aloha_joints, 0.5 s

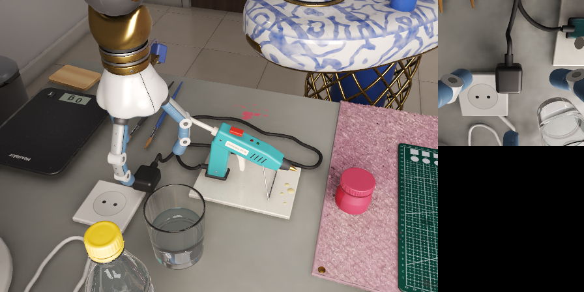R joints -26 49 3 76 -3 55 -75, 557 270 90, 0 0 -100, -27 96 0, 85, tips 0 -51 147, 44 25 147, -44 25 147. Torso joints 493. Camera 669 730 514, -34 -66 -67, -89 46 -1
[-0.459, 0.859, 0.060, 1.318, -0.050, 0.963, -1.312, 0.60, 0.000, -0.051, 0.147, 0.044, 0.025, 0.147, -0.044, 0.025, 0.147, 0.493]

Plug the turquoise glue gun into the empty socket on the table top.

[-0.469, 0.918, 0.037, 1.322, -0.033, 0.900, -1.327, 0.27, 0.000, -0.026, 0.142, 0.016, 0.009, 0.140, -0.016, 0.009, 0.140, 0.493]
